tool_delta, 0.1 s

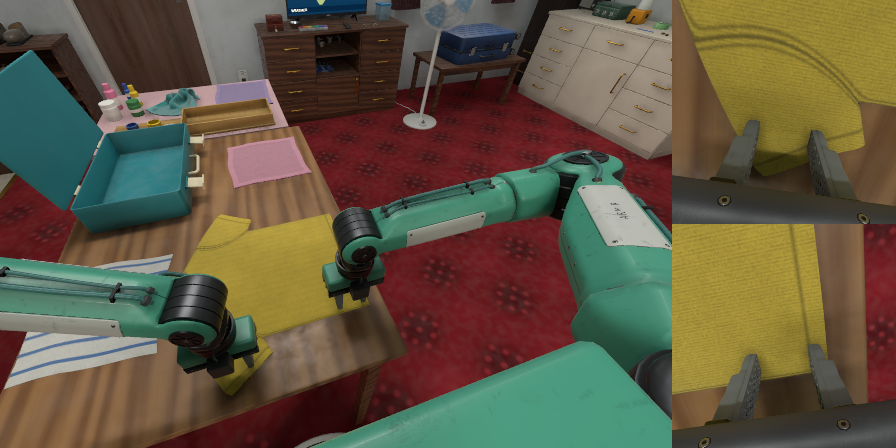R 32 556 315, -1 100 1, 95 0 30, 42. L -185 556 182, 0 100 0, 95 0 30, 42. Base. Head -18 46. Camera 571, 0 72 70, 100 0 0

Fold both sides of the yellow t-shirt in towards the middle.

R500499503500500500496 L500500503500499500496 B500500500
